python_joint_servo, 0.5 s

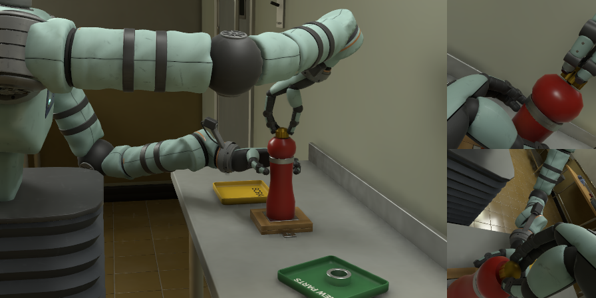R joints 91 28 -60 56 158 -120 -47, 526 -27 193, 0 0 -100, -72 69 0, 18, tips 13 23 104, 20 55 105, 5 53 105. L joints 24 19 -32 105 16 -26 107, 525 -19 111, 26 -96 -12, -97 -26 0, 54, tips 13 -6 104, 20 -72 106, 5 -73 105. Torso joints 227. Base. Camera 206 -1168 428, 17 96 -23, 98 -18 0
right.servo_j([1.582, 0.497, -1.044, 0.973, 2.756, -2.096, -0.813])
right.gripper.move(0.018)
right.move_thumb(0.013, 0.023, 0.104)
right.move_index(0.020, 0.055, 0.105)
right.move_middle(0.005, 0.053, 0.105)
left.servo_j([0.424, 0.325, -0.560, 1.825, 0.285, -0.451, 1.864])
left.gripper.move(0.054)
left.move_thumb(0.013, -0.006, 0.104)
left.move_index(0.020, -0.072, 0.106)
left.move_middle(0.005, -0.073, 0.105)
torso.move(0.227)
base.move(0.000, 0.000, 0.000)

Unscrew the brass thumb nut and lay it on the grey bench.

right.servo_j([1.475, 0.734, -1.032, 1.427, 2.300, -1.458, -0.326])
right.gripper.move(0.027)
right.move_thumb(0.013, 0.019, 0.104)
right.move_index(0.020, 0.060, 0.105)
right.move_middle(0.005, 0.058, 0.105)
left.move_thumb(0.013, -0.006, 0.105)
left.move_index(0.020, -0.073, 0.106)
